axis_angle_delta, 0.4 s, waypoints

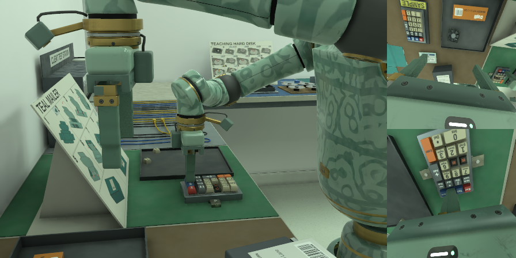R 475 -11 44, 1 0 -100, -11 99 0, 0. L 573 385 257, 0 0 -100, 0 -100 0, 110. Base. Camera 495 866 408, -3 -96 -27, -100 3 0

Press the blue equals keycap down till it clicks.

right position: 0.0 -0.1 0.7; rotation: -0.40 0.91 -0.06 0.4
left position: 0.2 0.0 -0.1; rotation: -0.16 0.99 0.01 0.1
base: 0.0 0.0 0.0
